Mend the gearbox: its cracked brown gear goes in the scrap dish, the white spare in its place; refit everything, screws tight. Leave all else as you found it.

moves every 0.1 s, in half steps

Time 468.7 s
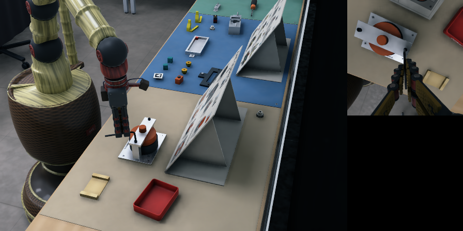C537 R453701504500600500506500400004e395601586

R502494537500604500500
R509496534499604502500
R514498530499598502500
R507502519502564501500
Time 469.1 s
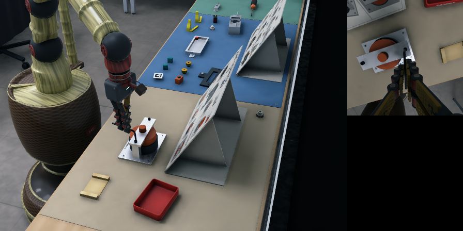C537 R456701511500600499440499420004e394599590

R500502504
R495502497501504498500
R496504500498498499500
R494504498500480500500
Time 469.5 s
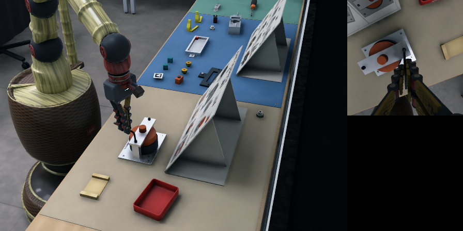C537 R455702510501600499438500422004e394599590

R491502492499460502500
R489502488501448503500
R490502486501446503500
R490502486502446501500
